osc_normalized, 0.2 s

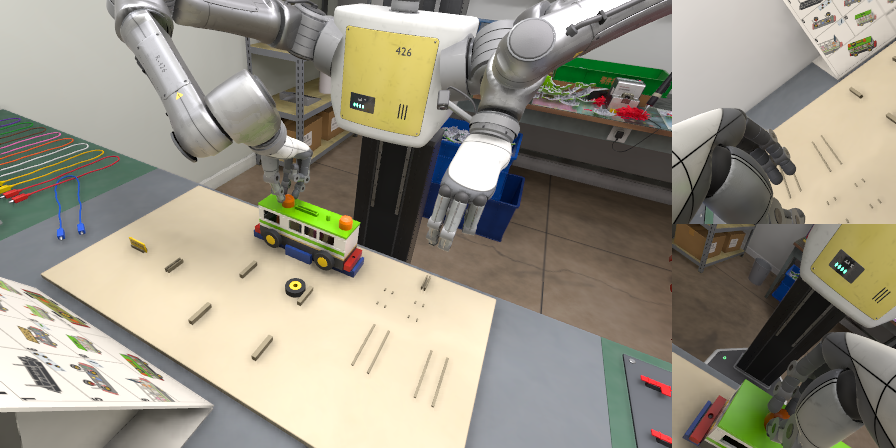R 451 -56 135, -1 -1 -100, -100 4 1, 8, tips 17 38 133, 25 58 134, 4 67 136, -11 46 61. L 473 256 185, 0 0 -100, -100 0 0, 33, tips 14 -26 134, 26 -75 135, 7 -75 135, -11 -44 71. Base. Camera 943 293 505, -73 -35 -59, -47 88 6

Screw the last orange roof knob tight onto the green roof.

[0.000, 0.000, 0.000, 0.000, 0.000, 0.000, 0.99, -0.011, -0.187, 0.081, 0.010, 0.058, 0.022, 0.006, 0.137, 0.069, 0.000, 0.000, 0.000, 0.000, 0.000, 0.000, 0.000, 0.000, 0.000, 0.37, 0.000, 0.000, 0.000, 0.000, 0.000, 0.000, 0.000, 0.000, 0.000, 0.000, 0.000, 0.000, 0.000, 0.000, 0.000]
